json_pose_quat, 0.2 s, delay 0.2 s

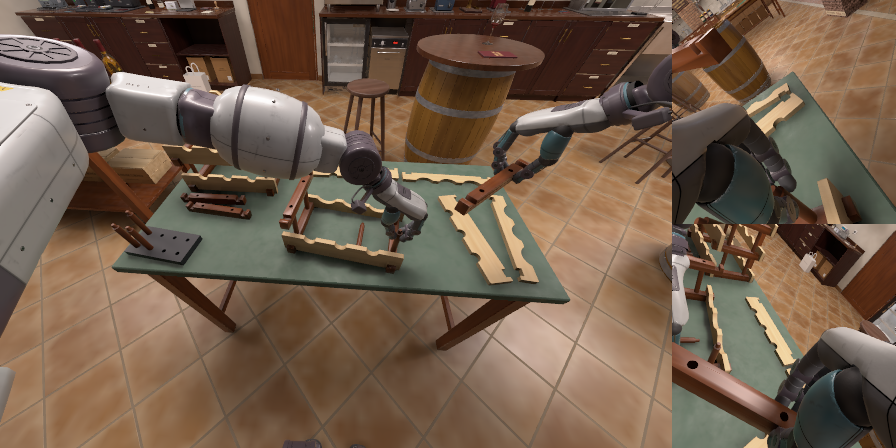R 668 -356 274, 0 0 -100, 77 64 0, 18, tips 21 38 153, 30 76 155, 6 77 154. L 588 -128 116, 2 -3 -100, -3 100 -3, 5, tips 22 -45 153, 30 -71 154, 6 -69 155. Base. Head 5 50. Camera 211 6 593, 64 5 -77, 8 -100 0
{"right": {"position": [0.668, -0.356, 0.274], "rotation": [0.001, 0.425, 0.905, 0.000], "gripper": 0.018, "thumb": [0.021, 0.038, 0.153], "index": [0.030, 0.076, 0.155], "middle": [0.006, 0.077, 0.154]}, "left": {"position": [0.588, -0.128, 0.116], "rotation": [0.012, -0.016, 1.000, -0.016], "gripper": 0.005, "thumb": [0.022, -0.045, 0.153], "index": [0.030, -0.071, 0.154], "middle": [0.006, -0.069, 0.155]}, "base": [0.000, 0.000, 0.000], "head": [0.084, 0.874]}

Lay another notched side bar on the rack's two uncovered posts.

{"right": {"position": [0.669, -0.356, 0.274], "rotation": [0.000, 0.425, 0.905, 0.000], "gripper": 0.003, "thumb": [0.025, 0.065, 0.143], "index": [0.030, 0.059, 0.148], "middle": [0.006, 0.068, 0.151]}, "left": {"position": [0.587, -0.128, 0.117], "gripper": 0.009, "thumb": [0.022, -0.043, 0.153], "index": [0.030, -0.073, 0.154], "middle": [0.006, -0.071, 0.155]}, "head": [0.082, 0.873]}
